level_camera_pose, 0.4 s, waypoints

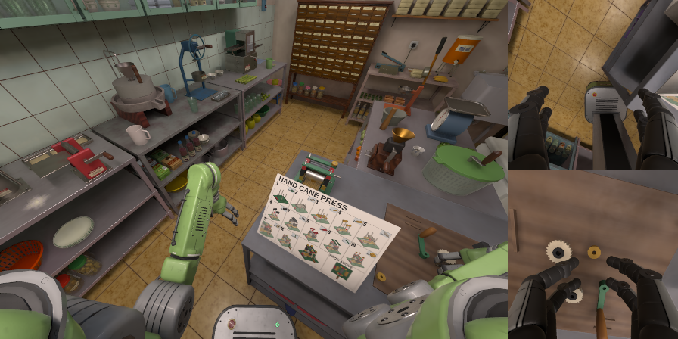R 642 631 138, 0 100 0, -93 0 37, 40, tips 18 -28 146, 18 28 147, -18 27 147, -18 -28 147. L -145 620 324, 0 100 0, 100 0 -1, 126, tips 18 74 147, 18 -74 147, -18 -74 147, -18 74 147. Base. Camera 708, 0 72 69, 100 0 0
R660658284500600500407500537040t500500500i500500500m500500500r500500500 L464655331500600500600500499126t500500500i500500500m500500500r500500500 B500500500

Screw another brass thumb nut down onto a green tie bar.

R660671285500600500408500538040
